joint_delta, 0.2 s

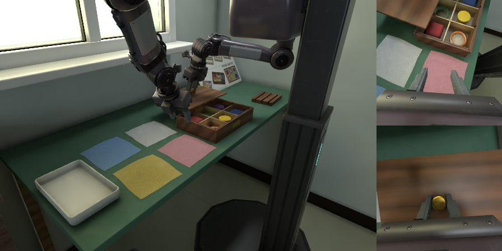R joints -1 15 -24 109 -55 -86 88, 408 -94 112, 29 -3 -96, -10 -99 0, 29. L joints 0 85 -51 130 -30 -9 32, 251 184 128, 9 -52 -85, -98 -18 0, 50. Torso joints 810. Base. Camera -225 786 482, 53 -72 -45, -81 -59 0

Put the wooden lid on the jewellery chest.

R467528471545513496523471 B500500500
